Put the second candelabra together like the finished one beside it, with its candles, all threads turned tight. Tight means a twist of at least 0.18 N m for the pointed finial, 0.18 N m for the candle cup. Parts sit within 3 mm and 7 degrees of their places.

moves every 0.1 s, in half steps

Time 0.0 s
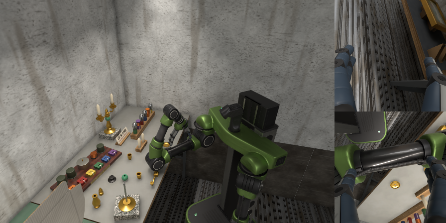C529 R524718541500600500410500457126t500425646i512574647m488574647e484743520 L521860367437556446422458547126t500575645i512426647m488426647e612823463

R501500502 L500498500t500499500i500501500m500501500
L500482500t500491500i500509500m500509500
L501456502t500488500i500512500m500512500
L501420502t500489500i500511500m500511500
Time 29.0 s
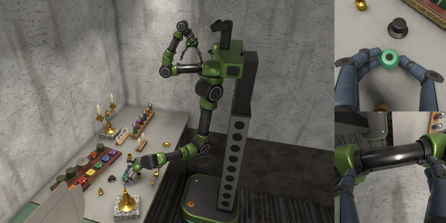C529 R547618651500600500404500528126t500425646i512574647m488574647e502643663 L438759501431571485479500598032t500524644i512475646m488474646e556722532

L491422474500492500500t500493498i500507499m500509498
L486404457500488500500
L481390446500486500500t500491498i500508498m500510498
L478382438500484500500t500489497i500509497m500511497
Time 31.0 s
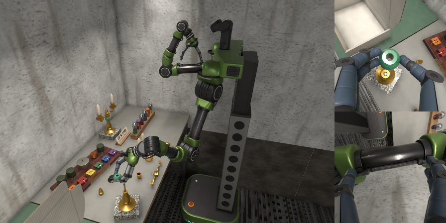C529 R547618651500600500404500528126t500425646i512574647m488574647e502643663 L444702445443571459442499581032t500524644i512476646m488474646e534713504

hold
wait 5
L503496503
hold
hold
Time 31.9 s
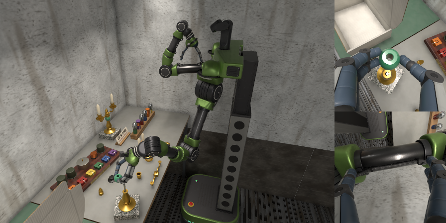C529 R546618651500600500404500528126t500425646i512574647m488574647e502643663 L445701444443571459441500581032t500524644i512476646m488474646e534713504

L519506513497500500500
L532516523
L537524526
L532526523497500500500
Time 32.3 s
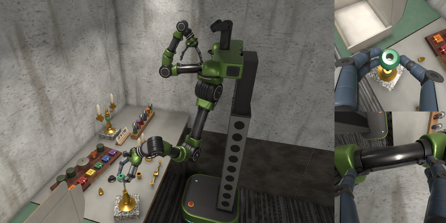C529 R546618651500600500404500528126t500425646i512574647m488574647e502643663 L448704447443571458441501581032t500524644i512476646m488474646e537715507

L521520516
hold
hold
hold
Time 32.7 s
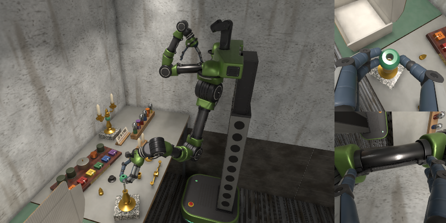C529 R546618651500600500404500528126t500425646i512574647m488574647e502643663 L450706448443570457441502581032t500524644i512476646m488474646e540716510

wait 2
L503498500
L503502500
L503506500
L503510500
L503514500t500487496m500513496
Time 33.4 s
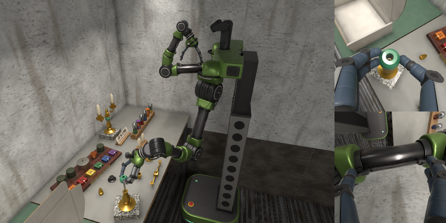C529 R546618651500600500404500528126t500425646i512574647m488574647e502643663 L450707448443570457441501581032t500524644i512476646m488474646e540716510

L501520502
L503524503
L503530503
L504540502
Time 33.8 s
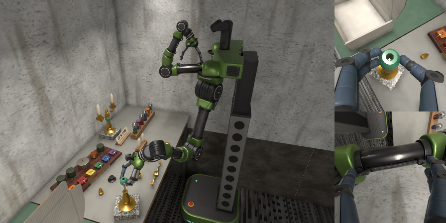C529 R546618651500600500404500528126t500425646i512574647m488574647e502643663 L450711448443570457441501581032t500524644i512476646m488474646e541717512

L503552500
L503556500
L503552500
L503542503
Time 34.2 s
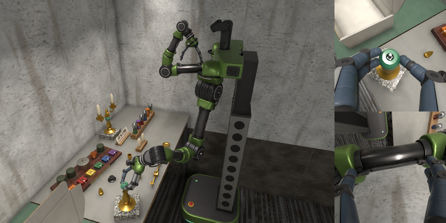C529 R546618651500600500404500528126t500425646i512574647m488574647e502643663 L450719448443570458441501581032t500524644i512476646m488474646e544718515

L503532503
L503520503
hold
hold
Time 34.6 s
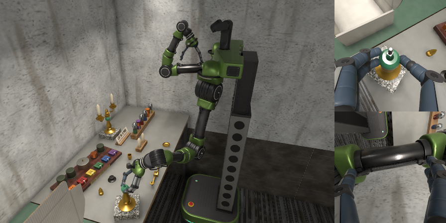C529 R546618651500600500404500528126t500425646i512574647m488574647e502643663 L450724448443570458441501581032t500524644i512476646m488474646e545719516

hold
hold
Lt500493498i500505499m500506498
Lt500500501i500501500m500501500
Lt500502500i500499500m500499500
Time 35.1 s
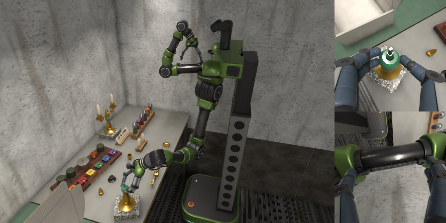C529 R546618651500600500404500528126t500425646i512574647m488574647e502643663 L450724448443570457441501581035t500526645i512475646m488473646e545719516

Lt500502500i500497500m500497500
Lt500503499i500496500m500496500
Lt500505500i500495500m500495500
Lt500505500i500496500m500497500
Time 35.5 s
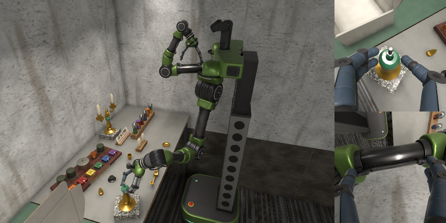C529 R546618651500600500404500528126t500425646i512574647m488574647e502643663 L450724448443570457441501581043t500530645i512470646m488469646e545719516

Lt500504501i500497500
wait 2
L511494507t500505500i500495500m500496500
L525484518t500504500
L541476528
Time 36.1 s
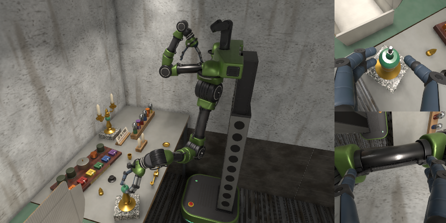C529 R546618651500600500404500528126t500425646i512574647m488574647e502643663 L451723449443570457441502581053t500536645i512466646m488466646e546719517

L552468538
L557470544502498499500t500498500i500501500m500501500
L555476551506494498500t500493499i500505500m500505500
L554490559511488494500t500499500i500501500m500501500
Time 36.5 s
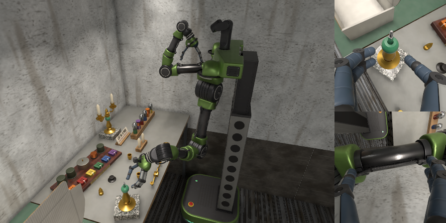C529 R547618651500600500404500528126t500425646i512574647m488574647e502643663 L459719455444571457441501580051t500534645i512466646m488466646e550721521

L549508569518482490500t500493499i500505500m500505500
L545522577524476485500t500500501i500502500m500502500
L540536583529472481500t500495500i500503500m500503500
L540542586532468479500t500502500i500501500m500500501
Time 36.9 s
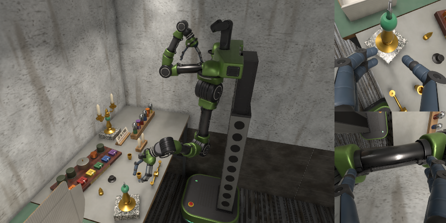C529 R547618651500600500404500528126t500425646i512574647m488574647e502643663 L466722466453579460432497573045t500531645i512469646m488469646e556722528

L538546588533468480500m500499500
L537546586533466480500m500499500
L537548586533466480500
L537548586533466480500
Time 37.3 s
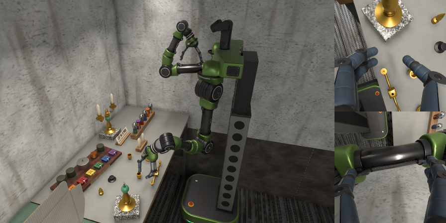C529 R547618651500600500404500528126t500425646i512574647m488574647e502643663 L472729479469589467420494559046t500532645i512469646m488469647e561723535

L537548586533468480500
L537548586533468480500
L537548586533468478500
L536548584533466478500
